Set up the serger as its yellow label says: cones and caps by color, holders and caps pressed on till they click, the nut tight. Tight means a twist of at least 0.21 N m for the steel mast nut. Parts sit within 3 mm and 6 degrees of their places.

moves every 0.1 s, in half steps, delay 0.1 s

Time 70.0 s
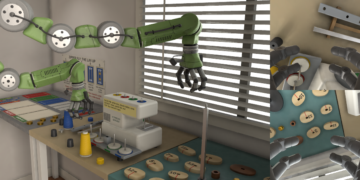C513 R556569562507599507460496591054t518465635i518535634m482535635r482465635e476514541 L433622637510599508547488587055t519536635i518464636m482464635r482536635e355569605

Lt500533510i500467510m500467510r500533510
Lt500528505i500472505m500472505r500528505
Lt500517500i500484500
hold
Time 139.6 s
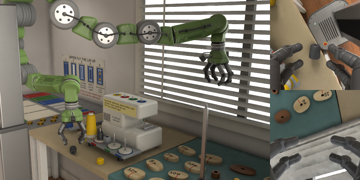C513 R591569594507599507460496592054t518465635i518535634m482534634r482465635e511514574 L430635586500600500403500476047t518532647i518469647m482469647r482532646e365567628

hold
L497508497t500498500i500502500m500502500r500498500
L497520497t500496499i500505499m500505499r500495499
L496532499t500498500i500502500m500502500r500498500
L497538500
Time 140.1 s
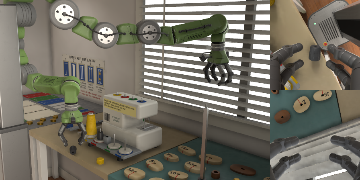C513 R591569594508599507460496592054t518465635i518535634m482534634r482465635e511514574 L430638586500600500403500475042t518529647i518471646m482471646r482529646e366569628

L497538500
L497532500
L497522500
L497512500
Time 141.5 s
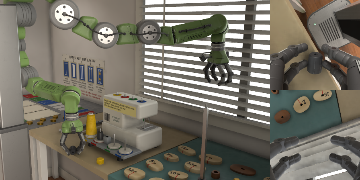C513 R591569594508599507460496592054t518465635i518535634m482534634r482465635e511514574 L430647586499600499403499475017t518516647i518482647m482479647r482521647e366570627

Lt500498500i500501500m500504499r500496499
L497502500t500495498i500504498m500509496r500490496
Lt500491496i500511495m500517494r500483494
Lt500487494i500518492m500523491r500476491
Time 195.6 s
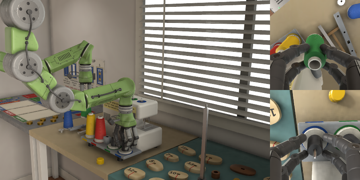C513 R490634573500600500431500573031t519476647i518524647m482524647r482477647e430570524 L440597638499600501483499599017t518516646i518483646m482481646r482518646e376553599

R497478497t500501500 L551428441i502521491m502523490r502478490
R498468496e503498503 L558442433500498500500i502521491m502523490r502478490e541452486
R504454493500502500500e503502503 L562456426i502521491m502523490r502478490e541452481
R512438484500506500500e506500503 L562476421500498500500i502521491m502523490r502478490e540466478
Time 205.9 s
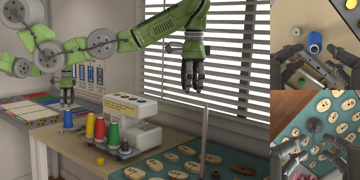C513 R546555503500600500496500600030t519477647i518523646m482523646r482477646e474520505 L406616677500600499502501600042t518529647i518471647m482470647r482529646e363557612

L497522497
L496534499
L497540500
L496542499
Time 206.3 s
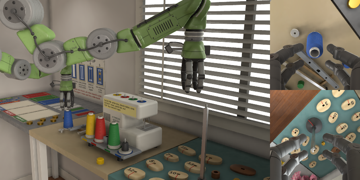C513 R546555503500600500496500600030t519477647i518523646m482523646r482477646e474520505 L405623676500600500502500600042t518529647i518471647m482470647r482529646e363559612

L497536500
L497524500
L497512500
L496506499
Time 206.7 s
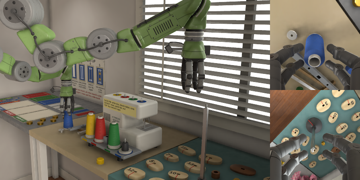C513 R546555503500600500496500600030t519477647i518523646m482523646r482477646e474520505 L405629677500600500503500600042t518529647i518471647m482470647r482529646e363561612

hold
hold
hold
L500500500t500494500i500506500m500506500r500495500
L500502500500502500500t500489500i500511500m500512500r500489500
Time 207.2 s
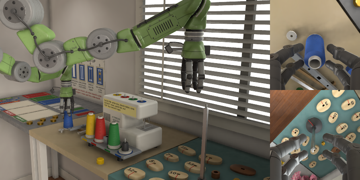C513 R546555503500600500496500600030t519477647i518523646m482523646r482477646e474520505 L405629676500600500502500600041t518528647i518472647m482471647r482529646e363561612

L497504500t500488500i500512500m500512500r500488500
Li500511500m500511500r500489500
L497502500t500496498i500506498m500507498r500495498
Lt500490496i500514494m500515494r500488495
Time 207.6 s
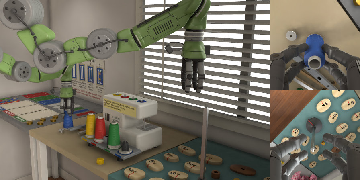C513 R546555503500600500496500600030t519477647i518523646m482523646r482477646e474520505 L406630677500600500503500600023t518520647i518480647m482480648r482520647e363561612

Lt500484492i500522489m500523489r500479490
L497500500t500484493i500520491m500521490
L497496500m500520491
L497490500t499487495
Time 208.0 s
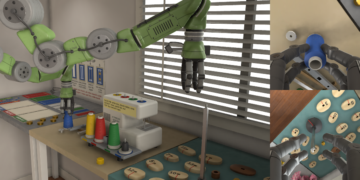C513 R546555503500600500496500600030t519477647i518523646m482523646r482477646e474520505 L405630676500600500503500600019t519517645i518483645m482482646r482519646e363561612

L497482500
L499476499
L501464496
L505454489
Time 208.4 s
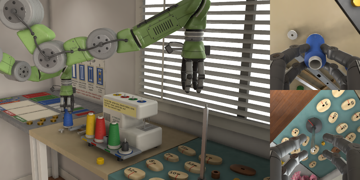C513 R546555503500600500496500600030t519477647i518523646m482523646r482477646e474520505 L406625676500600500503500600017t519517645i518483645m482483645r482518645e363560611

L518442475
L532436461
L543432449
L551436438
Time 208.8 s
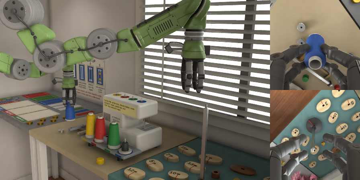C513 R546555503500600500496500600030t519477647i518523646m482523646r482477646e474520505 L412612668500600501503499600017t519517645i518483645m482483645r482518645e364557608

L556440432
L558444431
L559448429
L560452428
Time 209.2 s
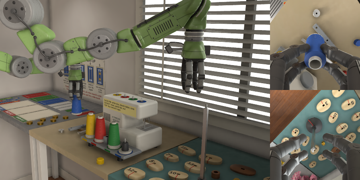C513 R546555503500600500496500600030t519477647i518523646m482523646r482477646e474520505 L425600653500600501503499600017t519517645i518483645m482483645r482518645e368553603

L560454428
L562454426497500497500
L562460423
L563462425
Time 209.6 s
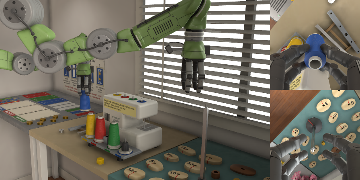C513 R546555503500600500496500600030t519477647i518523646m482523646r482477646e474520505 L440590637501600500503500600017t519517645i518483645m482483645r482518645e375549599

L563466425
L564468423
L563472422
L564476420
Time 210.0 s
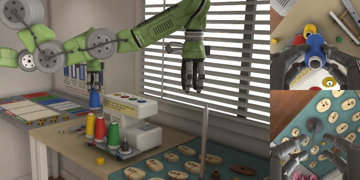C513 R546555503500600500496500600030t519477647i518523646m482523646r482477646e474520505 L454584620501600500503500600017t519517645i518483645m482483645r482518645e384545595

L564482420497500497500i501518492m501519492r501480491
L564484420i501518492m501519492r501480491e550480476
L564492420i501518492m501519492r501480491
L564498420i501518492m501519492r501481492
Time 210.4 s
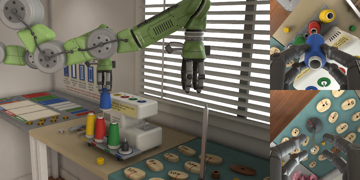C513 R546555503500600500496500600030t519477647i518523646m482523646r482477646e474520505 L469581603501600499503501600017t519517645i518483645m482483645r482518645e396540589

L563506419i501518492m501519492r501481492
L561516418i501518493m501519492r501481492
L555530422i501518493m501519492r501481492
L546542428i501518493m501519492r501481492
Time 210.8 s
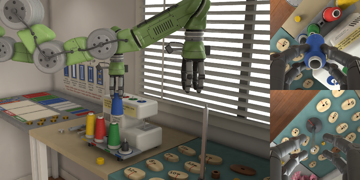C513 R546555503500600500496500600030t519477647i518523646m482523646r482477646e474520505 L483585585501600499503501600017t519517645i518483645m482483646r482518645e407538582

L532552440501500499500i501518492m501519492r501481492
L520558456i502518492m502519492r502480491
L509554473i502518493m502519492r502480492
L501544484500500500500i502518493m502519492r502481492
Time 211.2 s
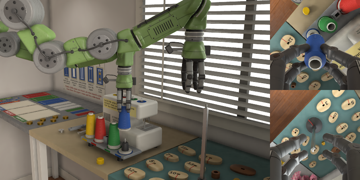C513 R546555502500600500496500600030t519477647i518523646m482523646r482477646e474520505 L489597574500600500503500600017t519517645i518483645m482483646r482518645e411538577

L497530494i502518492m502519492r502481492
L494518497i502518492m502519492r502481492
L494508500i502518492m502519492r502480491
Li502518493m502519492r502480492
